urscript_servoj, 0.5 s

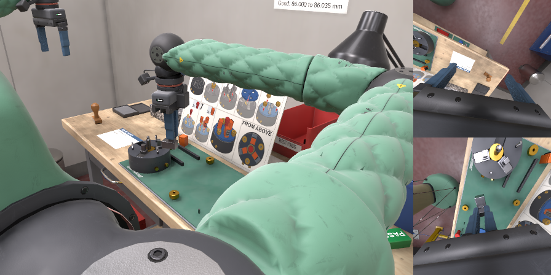R joints 91 6 -86 102 -88 94 -11, 605 247 148, -1 -1 -100, 96 29 -1, 11. L joints 60 87 -34 101 93 -115 14, 587 714 316, 0 0 -100, 0 100 0, 110. Torso joints 666. Camera 11 -320 508, 72 55 -41, 61 -80 0
servoj([1.5914, 0.0974, -1.5029, 1.7720, -1.5352, 1.6369, -0.1916]) # right
rq_move(228) # right
servoj([1.0459, 1.5114, -0.5986, 1.7628, 1.6236, -2.0127, 0.2474]) # left
rq_move(0) # left
set_torso([0.666])

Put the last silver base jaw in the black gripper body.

servoj([1.6118, -0.1287, -1.5087, 1.4716, -1.5383, 1.6286, 0.1602]) # right
rq_move(254) # right
servoj([1.0470, 1.5105, -0.5979, 1.7646, 1.6240, -2.0138, 0.2497]) # left
